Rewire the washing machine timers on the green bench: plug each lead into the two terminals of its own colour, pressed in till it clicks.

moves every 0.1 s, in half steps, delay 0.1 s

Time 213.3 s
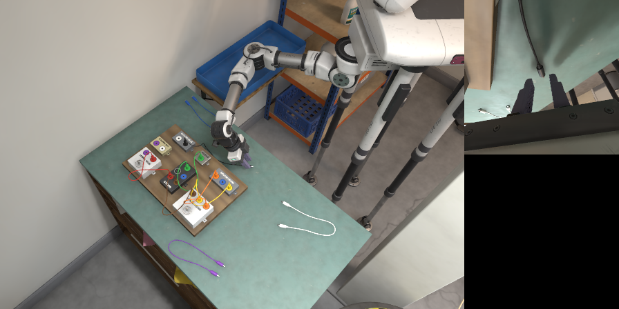C557 R518839461550586491513502599028e523774549

R496506500499500482500
R496506500499502482500
R496508500497502486500
R498510500
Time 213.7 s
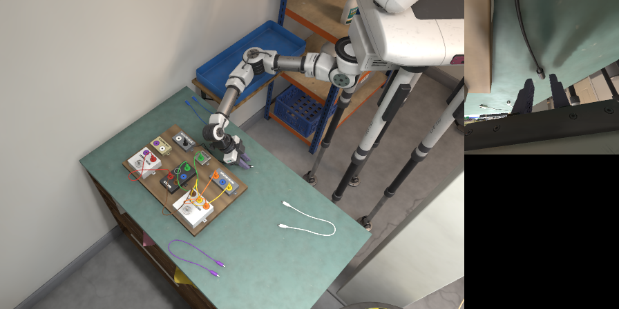C557 R518840461561578490514502599028e523779546

R500510500
R500512500
R500512500
R500512500
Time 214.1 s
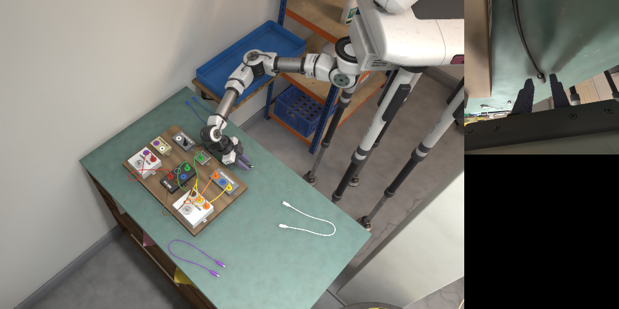C557 R518843461564576489514502599028e523780546

R500510500
R500500500
hold
R500500500500500500500
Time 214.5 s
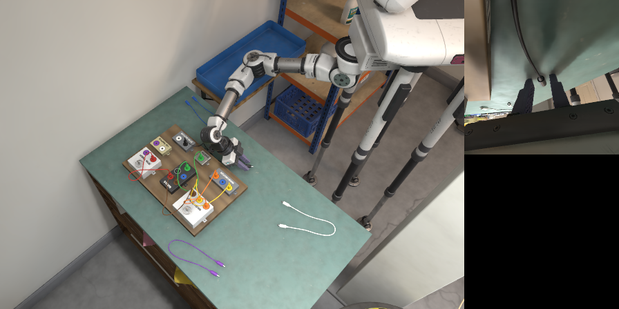C557 R518844461564576489514502599028e523781545

hold
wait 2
R502500500
R504502500500500500472
hold
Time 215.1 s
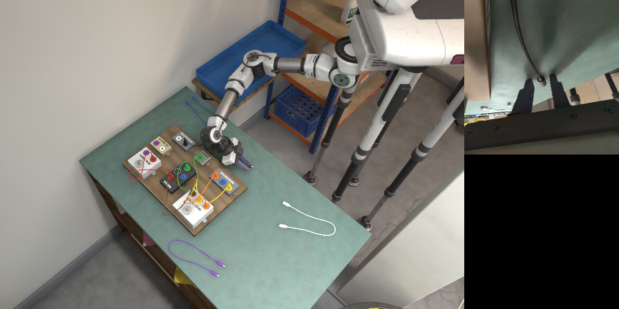C557 R518844461564576489514502599028e523781545

hold
hold
R500502500
hold
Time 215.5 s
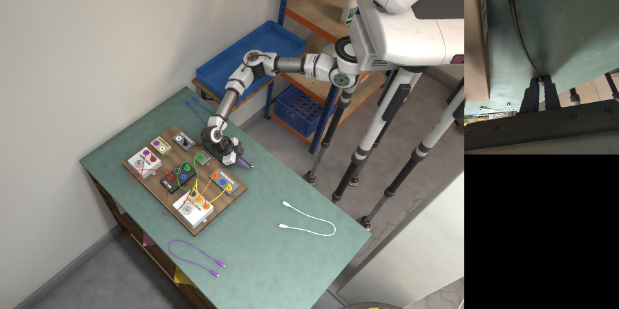C557 R518844462564576489514502599010e523781546

R500500500
R500488500
R500472500
R500446502500500502500
R500422502502498504500
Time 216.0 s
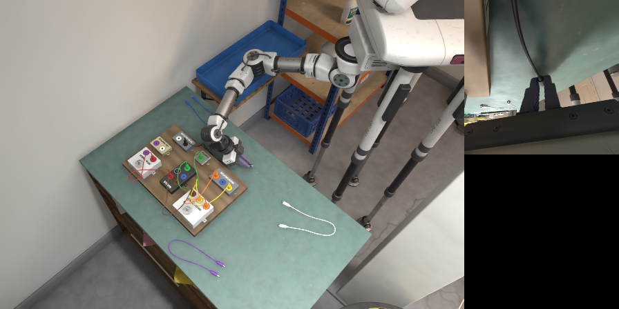C557 R518841462564576489514502599010e523779546

R500398502502498508500
R500384502500498510500
R494380504500496512500
R484388503503494516500
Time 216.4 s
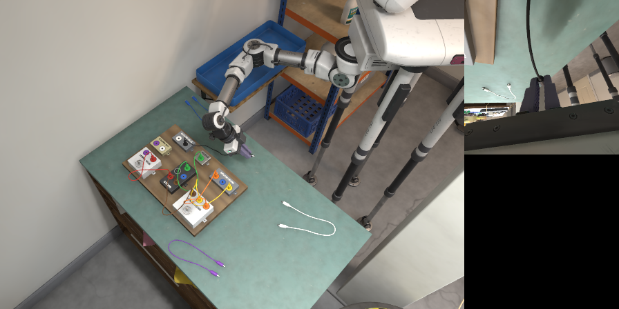C557 R518820462559580490513502599010e522767549

R462412498503486520500
R438436493501478522500
R409466490499470528500
R387486489497462534500e488444440
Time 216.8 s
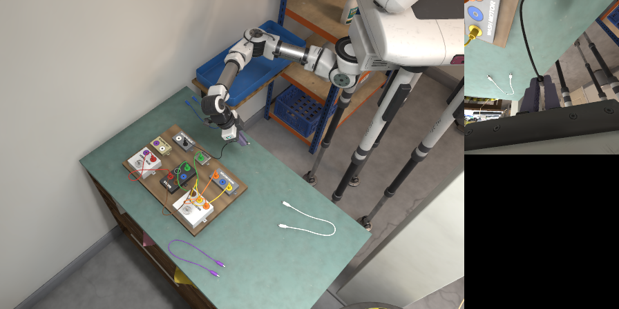C557 R510800462548588497503502600010e520752545

R375498487496456538500
R371502485492452540500
R371506485488448543500
R373506485482446543500
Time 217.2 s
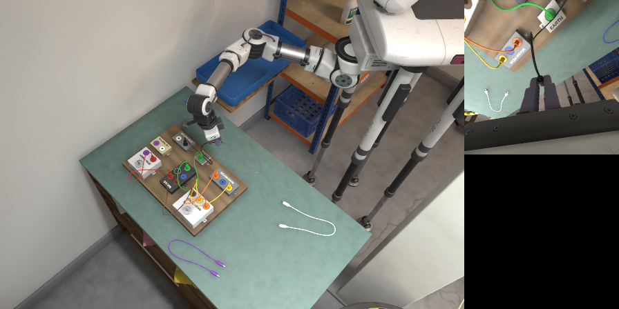C557 R487798459526596504475503597010e518744533

R381504485478446541500
R389504485474446539500
R401504484467444535500
R415504484465444533500
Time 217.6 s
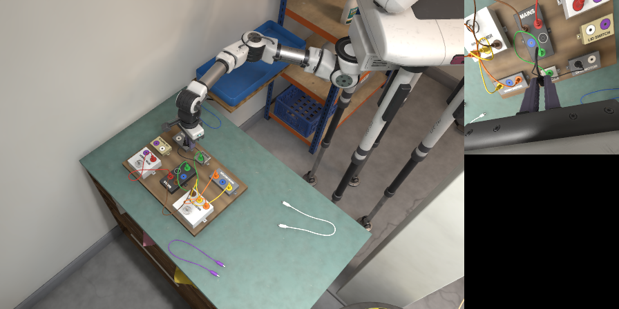C557 R462799456497600495439502579010e517746532

R437504483461444530500
R459504484459444526500
R481504485457446520500
R498506488459446516500
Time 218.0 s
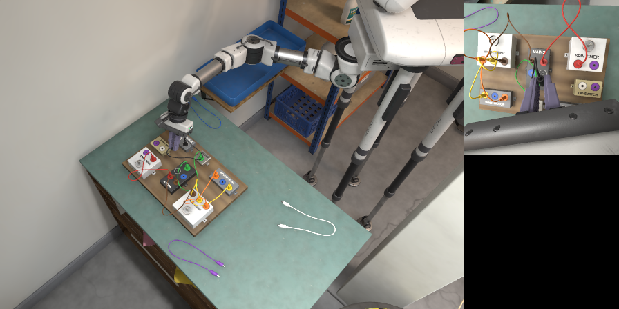C557 R445799452483590460409501541010e518756539

R508522490460450510500
R514540491464456505500
R510566494470464503500
R506584496478472501500
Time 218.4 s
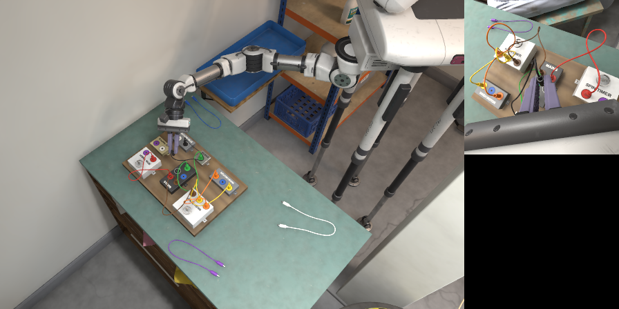C557 R446804449497573432400501505010e520773542

R504586496484480501500
R502578498492488500500
R500554498496494500500
R500532500
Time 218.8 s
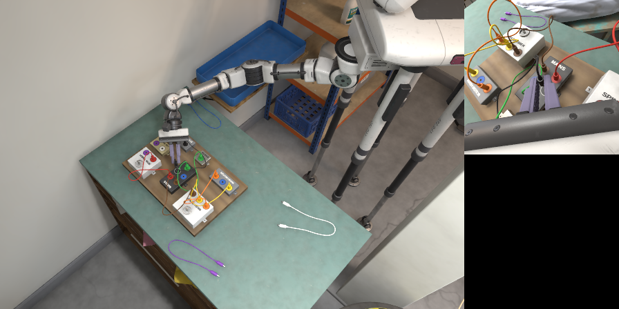C557 R447822448508564423401500489010e522785536

R500514500
hold
hold
R500500500
R500502502
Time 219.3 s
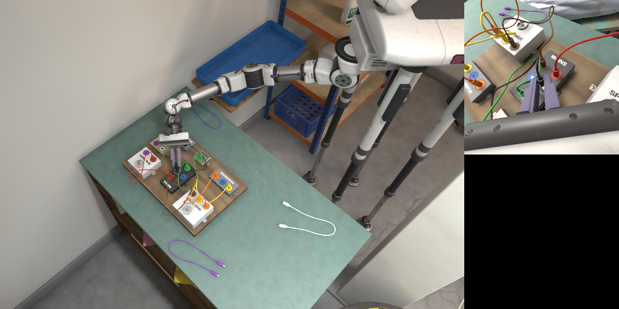C557 R447826448509563423401500488010e522787535

R500506504502500500500
R500510504
R500510500
R500512500
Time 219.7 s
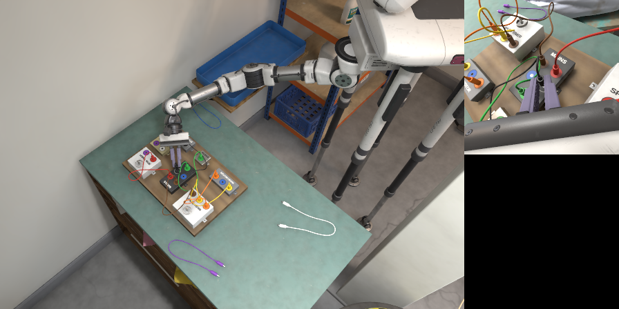C557 R447827449509564424401500488010e522787535

R500512500
R500512500
R500512498
R500514498
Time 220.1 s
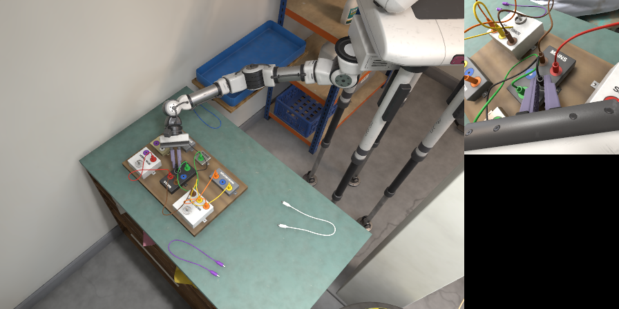C557 R447829449509564423401500488010e522788535

R500518500
R500520500
R500524500
R500528500
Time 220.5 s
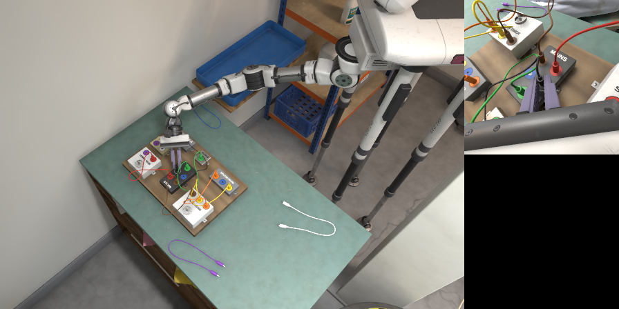C557 R447830449509563423401499488010e522789534

R500532500
R500534500
R500532500
R500538500
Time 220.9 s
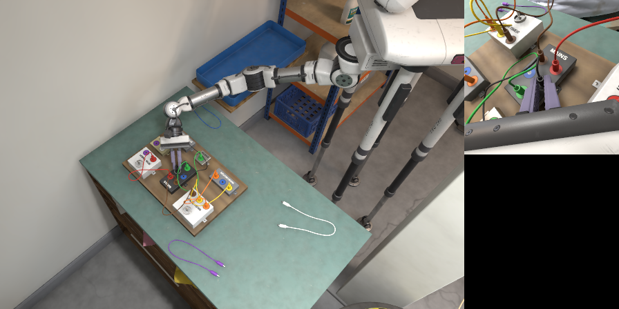C557 R447831449509562422401499488010e523790534

R498506498500500500500
R498504500504500500500
hold
hold
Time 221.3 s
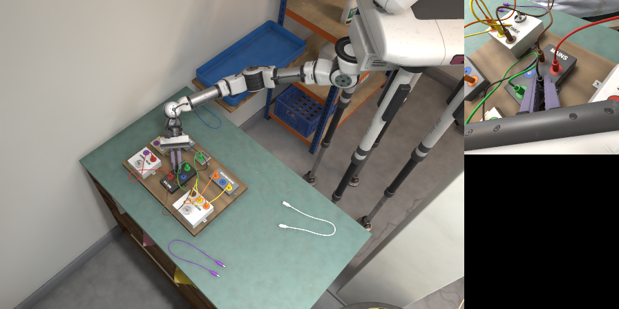C557 R447831449510562422401500488010e523790534

hold
hold
R500500500500500500500
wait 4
R500500500500500500511
hold
hold
hold
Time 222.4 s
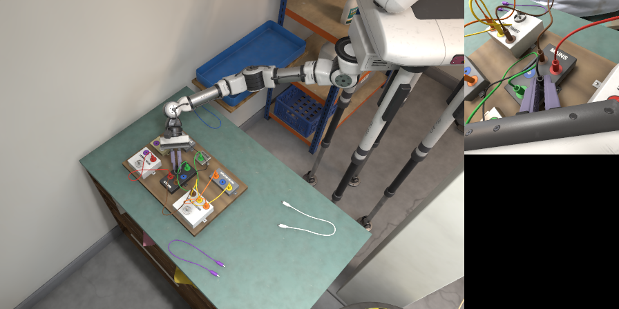C557 R447831449509562422401500488010e523790534

hold
hold
R498498504
R499494512502500500500
R499480522508500500500
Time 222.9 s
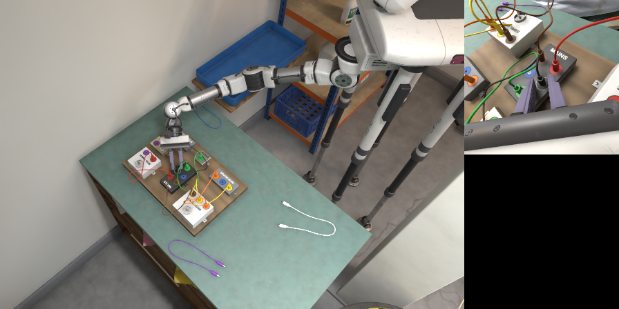C557 R447831449509562422401500488021e523789534

R497458528514500501500
R497434530522500503500
R497410526536500504500
R502398510546496506507
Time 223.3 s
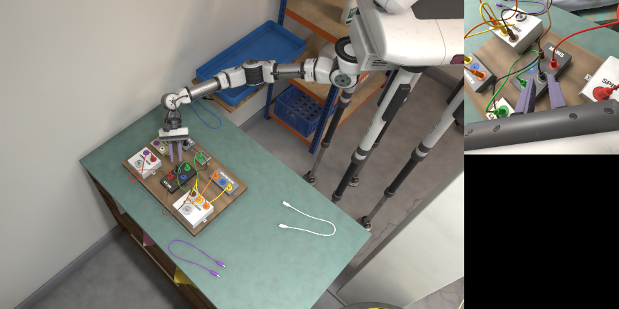C557 R446823455508570429401500488021e521782538

R511402484552490508500
R522424455550484508500
R537450428540476508500
R556474414532468509500
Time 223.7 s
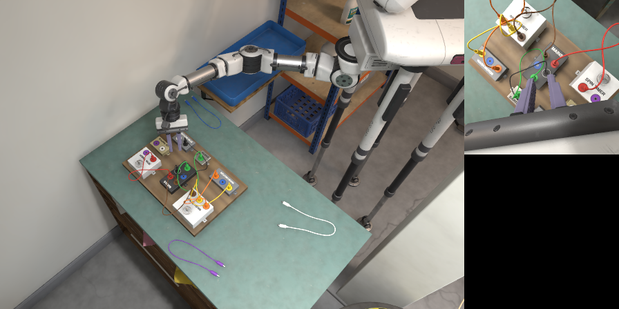C557 R448802452508591459402500481028e516759529

R576490409526464509500
R592498412522462509500
R605500418520462511500
R611500425518464511500
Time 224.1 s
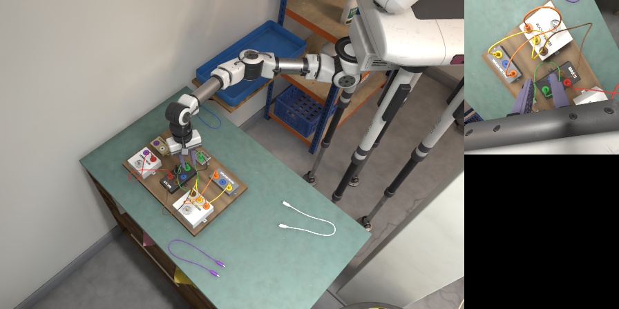C557 R464799433509598482410500457028e515752513

R615500433516464511500
R618500439517464513500
R620500443515464515500
R622502447515464515500
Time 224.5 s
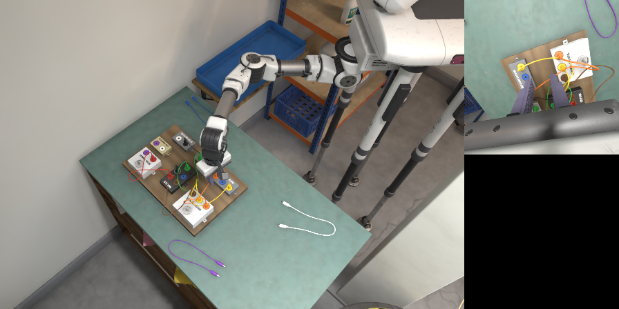C557 R489799418502600497425499433028e516747505

R624506451515466515500
R622516455513466515500
R616530457511466516500
R610546459509466518500e519510433
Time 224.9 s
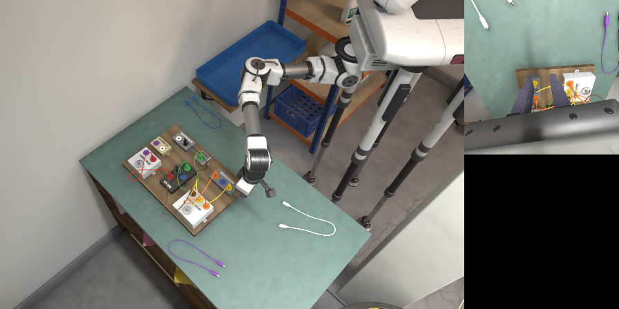C557 R512799408490599505443499418028e519743493

R607564464507466518500
R597580468507466518500
R585590472507468518500
R569594477505474516500
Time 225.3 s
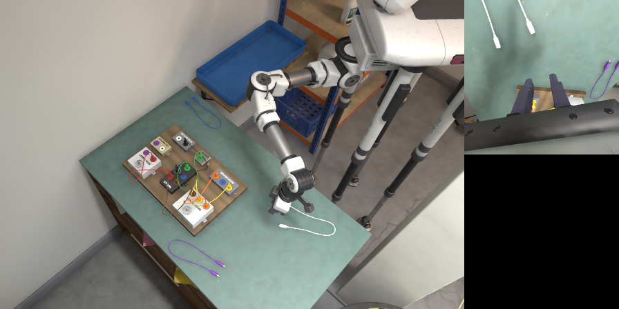C557 R536811399475597507466499406028e524746479

R549590482500478512500
R530576491500484508500
R512554496500490506500
R502532498
